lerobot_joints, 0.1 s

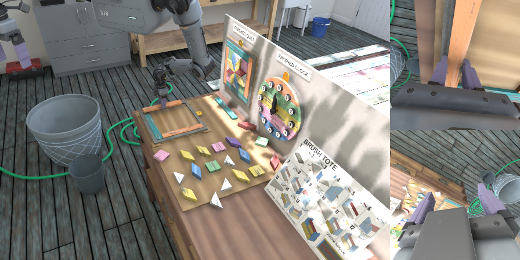R joints 129 11 -119 83 -75 41 158, 529 -77 635, 0 0 -100, 0 -100 0, 94. L joints -17 14 -110 79 51 -63 21, -170 8 66, 0 0 -100, 67 74 0, 32. Torso joints 755. Base. Camera 1057 757 1034, -71 -31 -63, -41 91 1
{"right_j1.pos": 129.3, "right_j2.pos": 10.8, "right_j3.pos": -119.3, "right_j4.pos": 83.1, "right_j5.pos": -74.8, "right_j6.pos": 40.6, "right_j7.pos": 157.6, "right_grip.pos": 100, "left_j1.pos": -17.1, "left_j2.pos": 13.7, "left_j3.pos": -110.3, "left_j4.pos": 79.0, "left_j5.pos": 51.1, "left_j6.pos": -63.1, "left_j7.pos": 20.9, "left_grip.pos": 34, "t1.pos": 754.5, "forward.pos": 0.0, "left.pos": 0.0, "turn_left.pos": 0.0}

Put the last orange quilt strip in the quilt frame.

{"right_j1.pos": 129.2, "right_j2.pos": 10.8, "right_j3.pos": -119.3, "right_j4.pos": 83.1, "right_j5.pos": -74.8, "right_j6.pos": 40.6, "right_j7.pos": 157.7, "right_grip.pos": 100, "left_j1.pos": -17.4, "left_j2.pos": 13.3, "left_j3.pos": -109.4, "left_j4.pos": 77.9, "left_j5.pos": 49.9, "left_j6.pos": -62.3, "left_j7.pos": 21.6, "left_grip.pos": 23, "t1.pos": 754.5, "forward.pos": -0.1, "left.pos": 0.0, "turn_left.pos": 0.0}
